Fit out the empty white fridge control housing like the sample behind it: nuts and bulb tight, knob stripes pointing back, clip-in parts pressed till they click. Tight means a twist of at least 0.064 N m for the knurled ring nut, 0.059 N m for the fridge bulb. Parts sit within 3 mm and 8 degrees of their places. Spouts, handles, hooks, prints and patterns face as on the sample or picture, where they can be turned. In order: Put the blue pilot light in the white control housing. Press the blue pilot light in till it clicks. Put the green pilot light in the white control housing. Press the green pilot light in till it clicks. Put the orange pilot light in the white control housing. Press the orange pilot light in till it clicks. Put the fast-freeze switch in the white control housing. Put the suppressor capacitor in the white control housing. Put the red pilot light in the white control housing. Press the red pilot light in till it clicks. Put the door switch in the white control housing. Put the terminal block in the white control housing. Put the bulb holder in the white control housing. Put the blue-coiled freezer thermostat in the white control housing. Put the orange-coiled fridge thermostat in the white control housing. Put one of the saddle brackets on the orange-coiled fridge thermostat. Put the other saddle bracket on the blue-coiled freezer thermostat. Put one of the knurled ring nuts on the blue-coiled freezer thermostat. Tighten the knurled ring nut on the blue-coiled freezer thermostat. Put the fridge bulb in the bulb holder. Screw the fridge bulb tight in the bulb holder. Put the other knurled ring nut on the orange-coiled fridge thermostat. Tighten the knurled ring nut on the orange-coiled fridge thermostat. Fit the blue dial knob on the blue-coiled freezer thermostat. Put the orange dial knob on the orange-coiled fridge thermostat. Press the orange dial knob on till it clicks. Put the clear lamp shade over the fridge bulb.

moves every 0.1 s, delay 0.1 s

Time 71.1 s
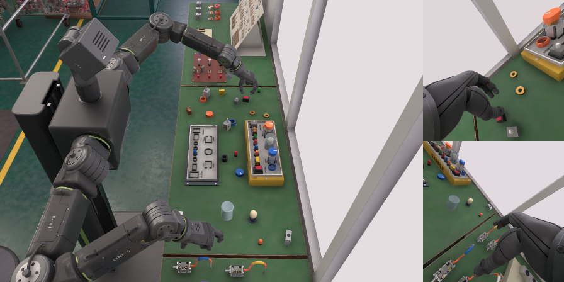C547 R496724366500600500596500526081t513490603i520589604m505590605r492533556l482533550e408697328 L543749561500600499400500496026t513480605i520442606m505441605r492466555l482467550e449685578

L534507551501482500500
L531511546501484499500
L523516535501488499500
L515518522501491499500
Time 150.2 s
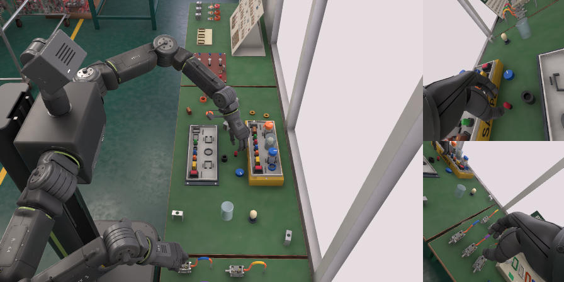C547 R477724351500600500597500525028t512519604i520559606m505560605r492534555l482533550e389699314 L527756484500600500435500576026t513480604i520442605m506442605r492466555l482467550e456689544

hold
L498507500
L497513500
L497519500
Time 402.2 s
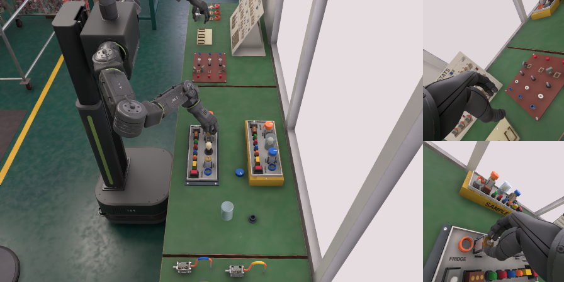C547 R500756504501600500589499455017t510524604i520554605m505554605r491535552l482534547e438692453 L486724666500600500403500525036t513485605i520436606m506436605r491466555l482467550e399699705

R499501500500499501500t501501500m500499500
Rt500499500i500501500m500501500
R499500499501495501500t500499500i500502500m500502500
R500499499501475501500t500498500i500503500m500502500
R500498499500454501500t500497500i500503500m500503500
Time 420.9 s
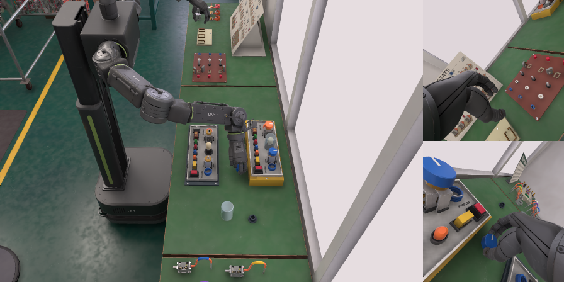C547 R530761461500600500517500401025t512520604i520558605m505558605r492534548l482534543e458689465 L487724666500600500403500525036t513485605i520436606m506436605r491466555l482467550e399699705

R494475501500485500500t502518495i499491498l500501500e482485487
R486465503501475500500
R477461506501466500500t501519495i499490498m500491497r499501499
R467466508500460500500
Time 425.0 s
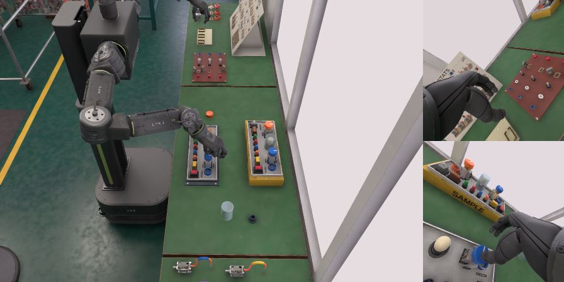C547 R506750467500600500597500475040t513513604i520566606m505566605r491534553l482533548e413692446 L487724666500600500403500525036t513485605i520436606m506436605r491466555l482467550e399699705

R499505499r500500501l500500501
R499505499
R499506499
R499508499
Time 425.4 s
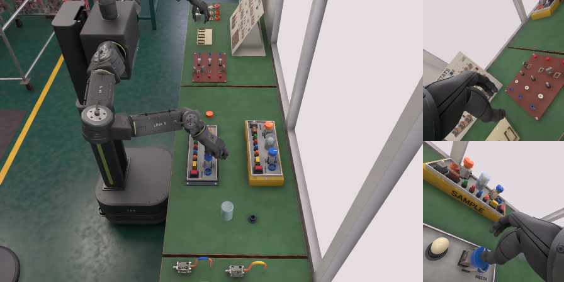C547 R506751467500600500597500475040t513513604i520565606m505566605r491534555l482533550e414692447 L486724666500600500403500525036t513485605i520436606m506436605r491466555l482467550e399699705

R499510499t500501500
R499511498
hold
R499510498t501501501
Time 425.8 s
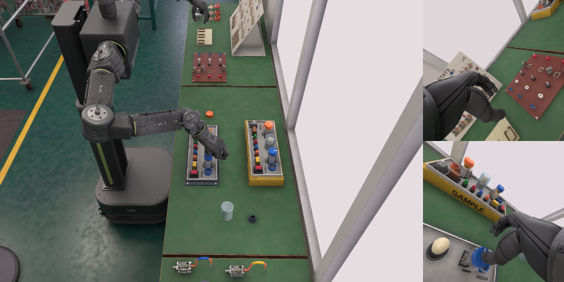C547 R506751468500600501597500475040t512513604i520565606m505566605r491534555l482533550e415692447 L486724667500600500403500525036t513485605i520436606m506436605r491466555l482467550e399699705

hold
hold
R499499498
R498489498
R493485500t501500501
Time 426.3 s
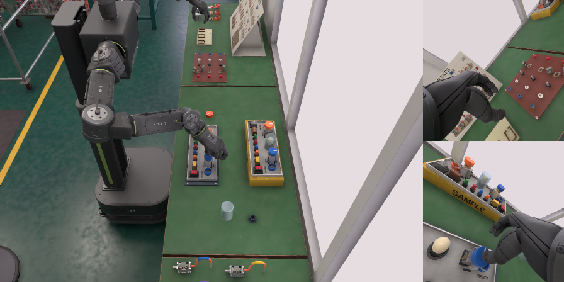C547 R506751467499600501597501475039t513514604i520565606m505566605r491534555l482533550e415692447 L486724666500600500403500525036t513485605i520436606m506436605r491466555l482467550e399699705

R486485503
R480489505
R481492505
R487495504
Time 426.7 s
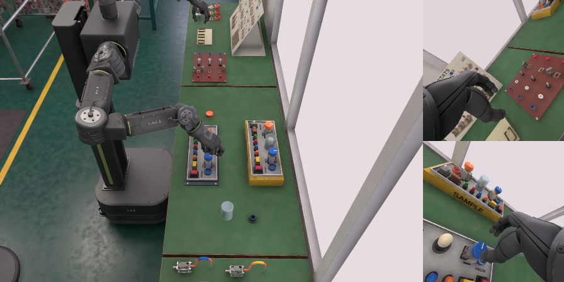C547 R502746468500600500597500475039t513514605i520565606m505566605r491534555l482533550e410693446 L486724666500600500403500525036t513485605i520436606m506436605r491466555l482467550e399699705

hold
hold
hold
hold
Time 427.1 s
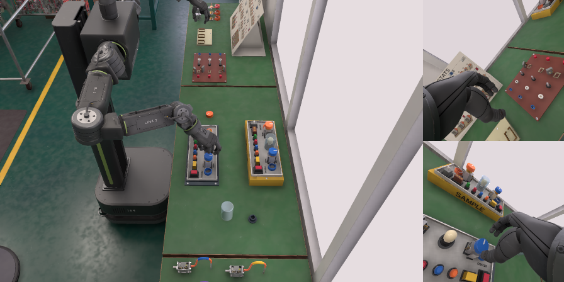C547 R500746469500600500597500475039t513514605i520565606m505566605r491534555l482533550e407694446 L487724666500600500403500525036t513485605i520436606m506436605r491466555l482467550e399699705

R499506500
R499514500
R499519500
R499518500
R499514500
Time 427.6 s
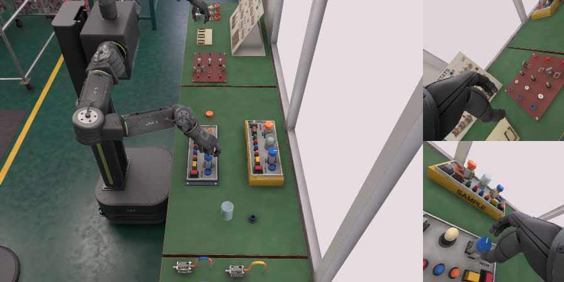C547 R500750469500600500597500475039t513514605i520565606m505566605r491534555l482533550e407694446 L486724666500600500403500525036t513485605i520436606m506436605r491466555l482467550e399699705

R499509500
R499505500
hold
hold
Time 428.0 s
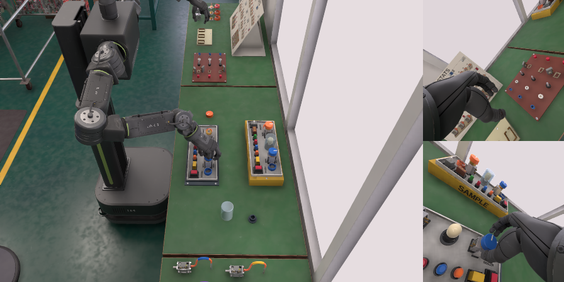C547 R500754469500600500597500475039t513514605i520565606m505566605r491534555l482533550e408694446 L486724666500600500403500525036t513485605i520436606m506436605r491466555l482467550e399699705

hold
Rt500506500i500494500m500495500
R499499500500499500500
Rt500506499i500494500m500495500
Rt499506499i500494500m500495500
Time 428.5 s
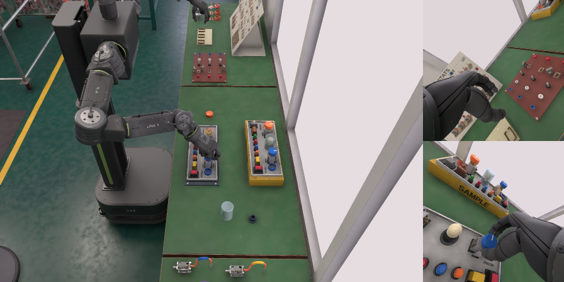C547 R500754469500600500597500476030t513518605i520560606m505562605r491534555l482533550e408694446 L486724666500600500403500525036t513485605i520436606m506436605r491466555l482467550e399699705

R499500500500499500500t499501500i500494500m500495500
R499500500500498500500i500498500m500499500
R499499500500493500500t501509498i500496499m500498499r500500499l501500499
R499499500499488500500t502517496i499493498m500495498r500500498l501500498
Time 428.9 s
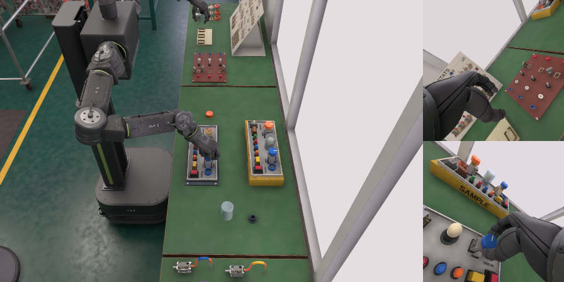C547 R500754469500600500598500478028t512518605i520558606m505559606r491534555l482533550e408694446 L486724666500600500403500525036t513485605i520436606m506436605r491466555l482467550e399699705

R499499500500484500500t502522493i499490497m500492497
R499499500500484500500t502520494r500500497l501500498
R499499500500489500500t501520494i499487497m500490497l501500498
Rt499520494i498487496r500500498e498503501
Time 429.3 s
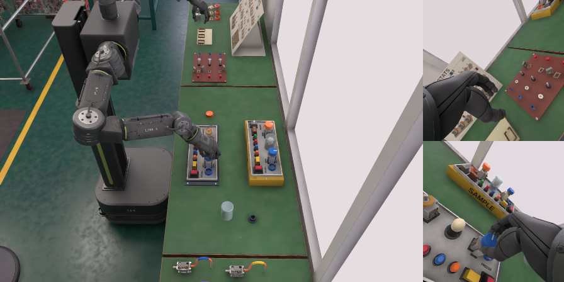C547 R500754469500600500600500496025t515521604i520558606m505559605r492534553l483533548e407694446 L486724666500600500403500525036t513485605i520436606m506436605r491466555l482467550e399699705

Rr500500498l500500498
hold
Ri499488497r500500498l500500498
hold
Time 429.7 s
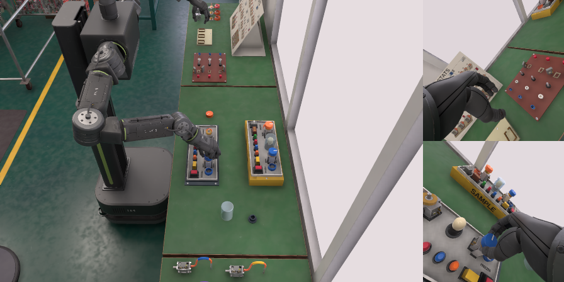C547 R500754469500600500600500498025t515521605i520558606m505558605r492533551l482533546e406695446 L486724666500600500403500525036t513485605i520436606m506436605r491466555l482467550e399699705

Rt499515496i499491498m500493498
Rt500505499i499497499m500498499
Rt500499500i499500500m500501500r500500501l500500501
R499499500500499500500t500499500i500501500
Rt500499500i500502500m500502500
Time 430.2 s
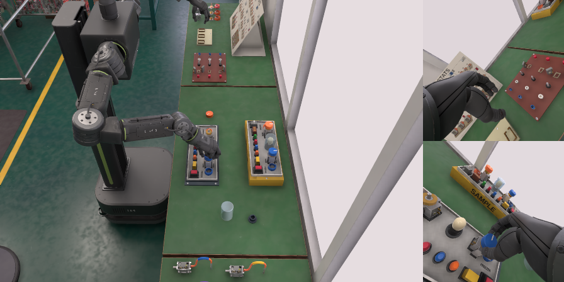C547 R500754469500600500600500498028t515519605i520559606m505559605r492533550l482533545e406695446 L486724666500600500403500525036t513485605i520436606m506436605r491466555l482467550e399699705

Rt500498500i500502500m500502500
Rt499495500i500506500m500506500r500500501l500500501
Rt499494500r500500502
Rt498496500l500500501
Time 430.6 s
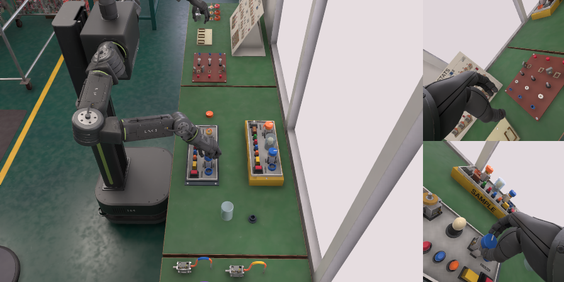C547 R500754469500600500600500499035t515515605i520563606m505563605r492533551l482533546e406695446 L486724666500600500403500525036t513485605i520436606m506436605r491466555l482467550e399699705

Rr500500502l500500501
Rr500500502l500500501
Rt499500500l500500501
R499499500r500500502l501500501
R499494500r500501502l501500503
R498488500l500500501
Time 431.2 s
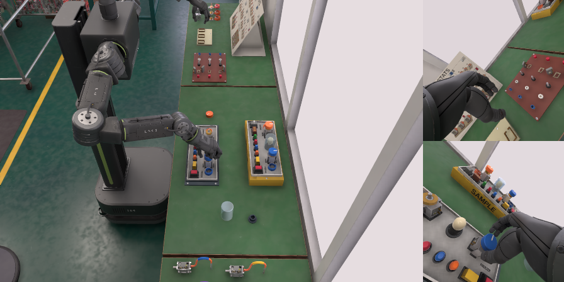C547 R500754469500600500600500499040t513512605i520566606m505566605r492533554l482533548e406695446 L486724666500600500403500525036t513485605i520436606m506436605r491466555l482467550e399699705

R498480501l500500501
R499476501l500500501
R499481501
hold
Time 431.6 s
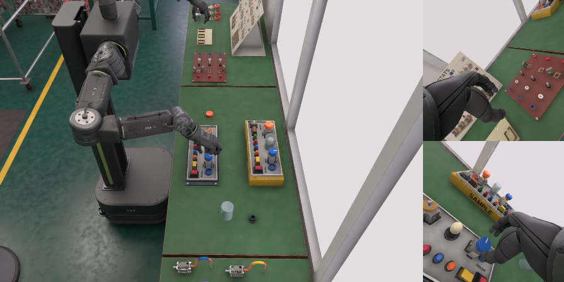C547 R500747469500600500600500499040t512513605i520566606m505566605r492534556l482533550e405695446 L486724666500600500403500525036t513485605i520436606m506436605r491466555l482467550e399699705

hold
hold
R499492510500501500500t500498500i500502500m500502500
R500485523500503500500i500503500m500503500
R500484541500505500500
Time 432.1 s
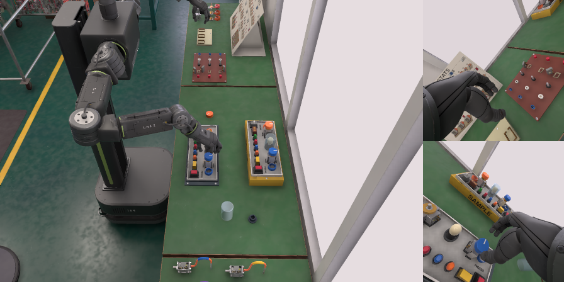C547 R499745470500600500600500499041t512512605i520566606m505566605r492534556l482533550e405695446 L486724666500600500403500525036t513485605i520436606m506436605r491466555l482467550e399699705

R500489555500506500500
R500495563500507500500
R500498566500508499500
R500501567501509499500e557480512
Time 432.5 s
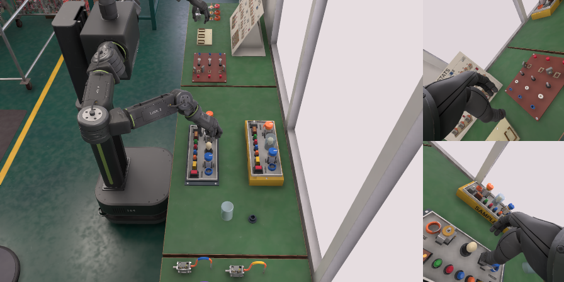C547 R500741487500600499600500492045t512511605i520568606m505568605r492534556l482533550e414692446 L486724666500600500403500525036t513485605i520436606m506436605r491466555l482467550e399699705

R499503567501509500500
R499505566501509500500
R499508567501509500500e574479536
R500512566501509500500e575474547
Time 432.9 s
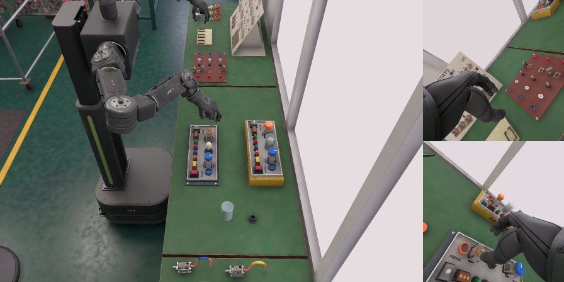C547 R500742511500600499598500481045t512511605i520568606m505568605r492534556l482533550e436685452 L486724666500600500403500525036t513485605i520436606m506436605r491466555l482467550e399699705

R500517564501508500500e573470561
R500525557501507500500e564473566
R499531548500507500500e554480567
R499532532500505500500e538490555
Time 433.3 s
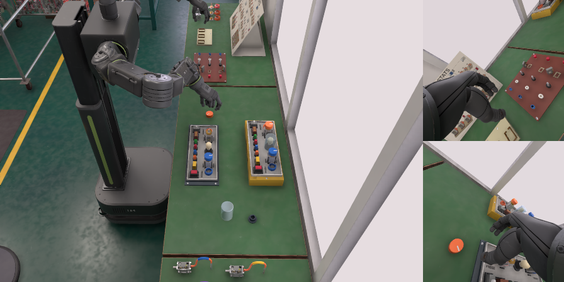C547 R500748534500600500596500471045t512511605i520568606m505568605r492534556l482533550e462675472 L487724666500600500403500525036t513485605i520436606m506436605r491466555l482467550e399699705

R498529518501504500500e524501536
R498519507
R498509501
hold
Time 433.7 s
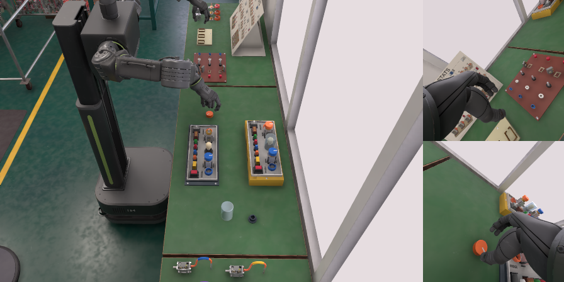C547 R500759543500600500594500465045t512511605i520568606m505568605r492534556l482533550e473674487 L487724666500600500403500525036t513485605i520436606m506436605r491466555l482467550e399699705

hold
hold
R499506499499499499500
R498512498
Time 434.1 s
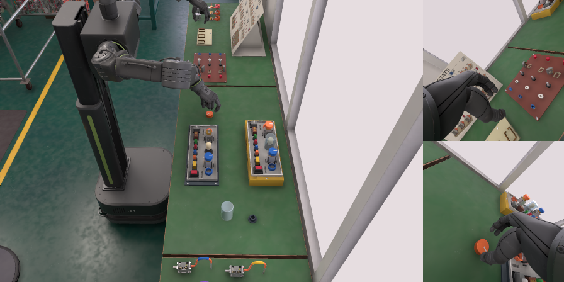C547 R500759543500600500594500465045t512511605i520568606m505568605r492534556l482533550e473674487 L486724666500600500403500525036t513485605i520436606m506436605r491466555l482467550e399699705

R498518498
R499519498
R499516499
R499511499
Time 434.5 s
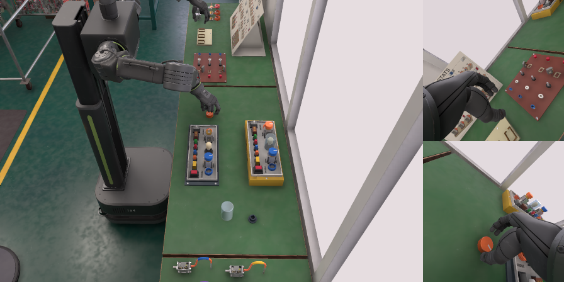C547 R500765542500600499594499466045t512511605i520568606m505569605r492534556l482533550e474678488 L486724666500600500403500525036t513485605i520436606m506436605r491466555l482467550e399699705

R499506499
hold
hold
hold
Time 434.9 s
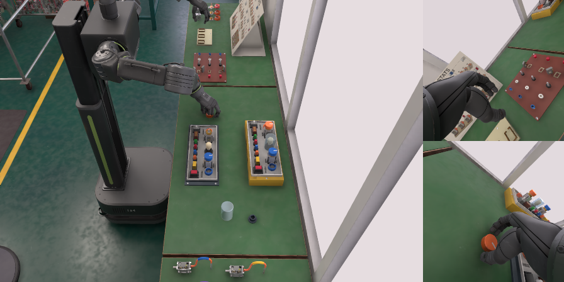C547 R500768542500600499594499466045t512511605i520568606m505568605r492534556l482533550e475681489 L486724666500600500403500525036t513485605i520436606m506436605r491466555l482467550e399699705

Rt500503500i500497500m500497500
Rt500506500i500495500m500495500
Rm500495500
Rt500505500i500494500m500495500
Rt500505500i500493500m500495500
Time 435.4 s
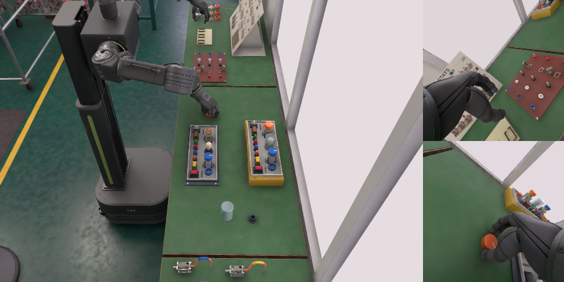C547 R500768542501600499594499466035t512516605i520564606m505564605r492534556l482533550e475681489 L486724666500600500403500525036t513485605i520436606m506436605r491466555l482467550e399699705

Rt500505500i500493500m500495500
Rt500505500i500493500m500495500
Rt500500499i500498499m500495500
Rt501507498i500496498m500498499
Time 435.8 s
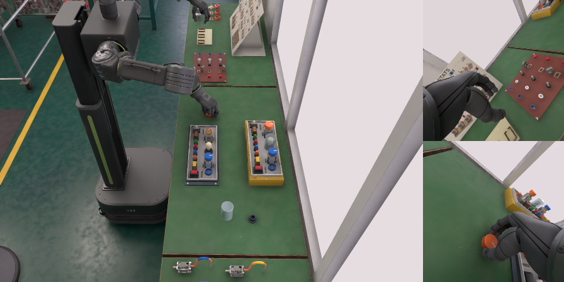C547 R500768542501600499594499466027t512518605i520558606m505559606r492534556l482533550e475681489 L486724666500600500403500525036t513485605i520436606m506436605r491466555l482467550e399699705

Rt501515496i499493498m500496498r500500498l500500498
Rt502523494i499490498m500493497
Ri499489498m500492497r500500497l501500498
R499499500i498489497m500491497l501501498
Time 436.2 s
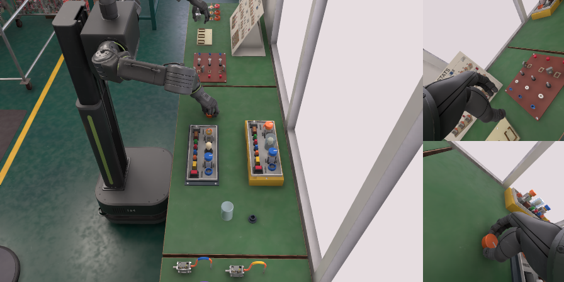C547 R500768542501600499594499466025t512520604i520557606m505559605r492534554l482533549e475681489 L486724666500600500403500525036t513485605i520436606m506436605r491466555l482467550e399699705

R499496500r500500498
R499491499r500500498l500500498e498493499
R499481499r500500498l500500498e496485497
R499472499e493479494
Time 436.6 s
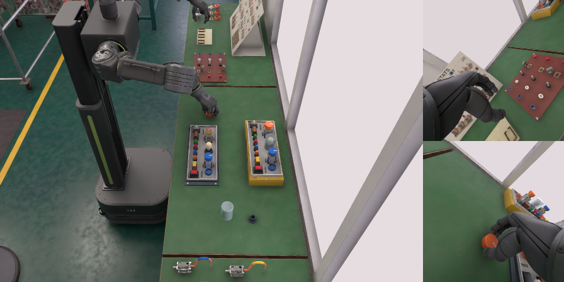C547 R500766542501600499594499466025t512520604i520557606m506559605r492534552l483533546e475680489 L486724666500600500403500525036t513485605i520436606m506436605r491466555l482467550e399699705

R499465499r500500498l500500498e491472495
R499463499e490464500
R499463499e489464501
R499465500r500501498l500501499e488470498
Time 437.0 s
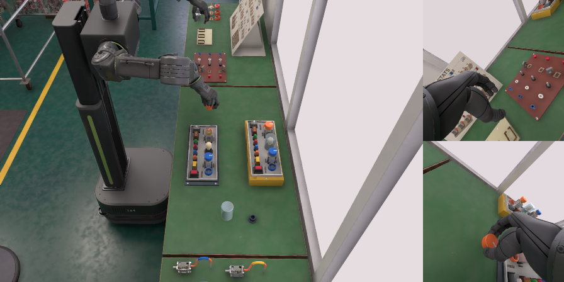C547 R500754542501600500594499466025t512520604i520557606m506559605r492534549l482533544e472671487 L486724666500600500403500525036t513485605i520436606m506436605r491466555l482467550e399699705

R499476499e491483497
R499488499
hold
Rt503520494r499501499l500501499
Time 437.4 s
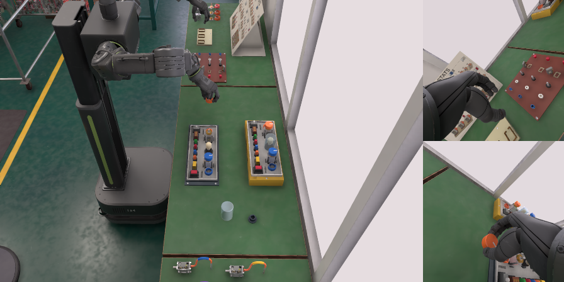C547 R500746542501600500594499466025t512520604i520557606m506559605r492535548l482534544e469663487 L486724666500600500403500525036t513485605i520436606m506436605r491466555l482467550e399699705

hold
hold
hold
hold
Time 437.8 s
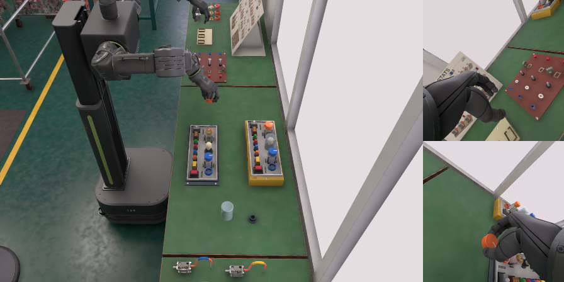C547 R500746543500600499594499466025t513520604i520557606m506558605r491536547l482535543e469663487 L486724666500600500403500525036t513485605i520436606m506436605r491466555l482467550e399699705

R499500498
hold
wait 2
B500499500
B500491500
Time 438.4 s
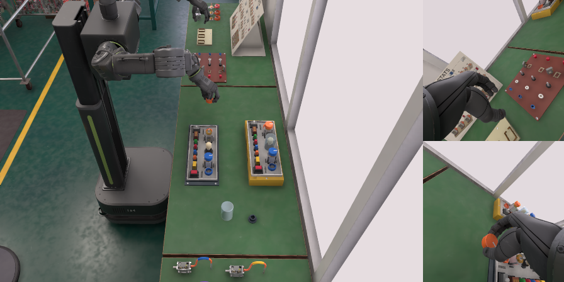C547 R500746542500600499594499466025t513520604i520557606m506558605r491536547l482535543e468663486 L486724666500600500403500525036t513485605i520436606m506436605r491466555l482467550e399699705

B499476500
B499460500
B498450500
B498448500
